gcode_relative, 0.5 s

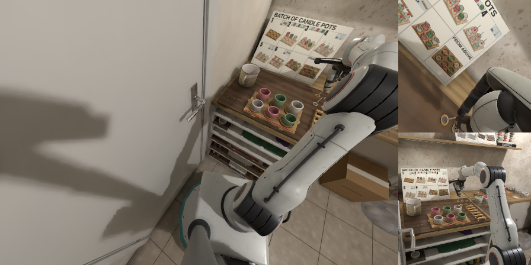R 737 -395 83, -2 -27 -96, 92 -37 9, 0, tips 21 52 177, 24 72 178, 9 62 105, -14 57 94, -31 55 85. Camera 8 169 578, 50 11 -86, 21 -98 0

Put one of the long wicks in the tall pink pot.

G91 G1 X-7.1 Y22.9 Z36.9 A0.0 B0.0 C0.0 S0.5
M100 (thumb) -0.2 1.3 0.3
M100 (middle) 0.0 0.0 -2.1
M100 (ring) 0.0 0.0 -1.3
M100 (little) -0.5 0.0 -1.9
